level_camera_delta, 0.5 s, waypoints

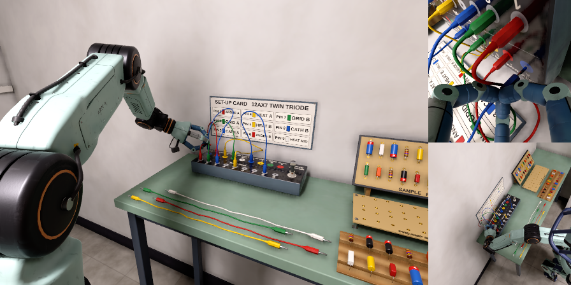R -32 328 911, 88 46 9, -27 34 90, 0, tips 0 -7 133, 7 3 130, -5 7 134. Base. Camera 428, -1 34 94, 100 3 0

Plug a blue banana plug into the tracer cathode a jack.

R506506504500500500500t500508494i494498497m510490491 B500500500
